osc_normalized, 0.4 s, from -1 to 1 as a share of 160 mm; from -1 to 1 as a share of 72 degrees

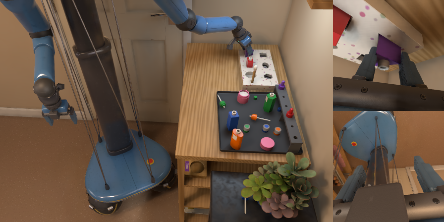R 147 -229 918, -14 3 -99, -35 -94 2, 94. L 27 817 885, -1 50 -87, -100 -2 0, 43. Base. Camera 1098 -106 1821, -65 25 -72, 40 91 -5

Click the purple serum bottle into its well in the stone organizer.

[0.000, 0.000, 0.000, 0.000, 0.000, 0.000, -1.00, -0.003, 0.001, 0.070, 0.017, 0.000, 0.000, 0.33, 0.000, 0.002, 0.000]
